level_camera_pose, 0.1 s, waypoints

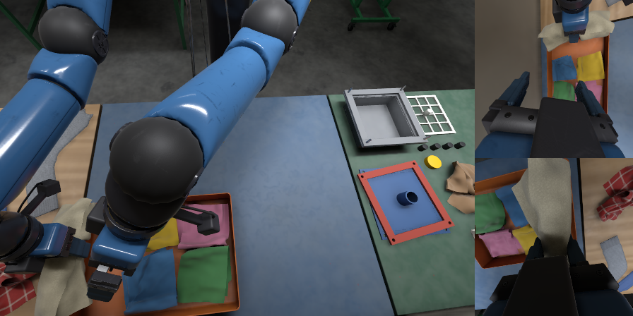R -321 503 -8, 1 99 -16, -100 0 -8, 45. L -156 361 -10, -44 82 -36, 10 44 89, 94. Base. Camera 704, 5 92 39, 100 -6 0
R420626248501599484400500492045 L461590247456582464510544589094 B500500500

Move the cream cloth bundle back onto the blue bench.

R421626250501599485400500495042 L463591249456582463508544589094
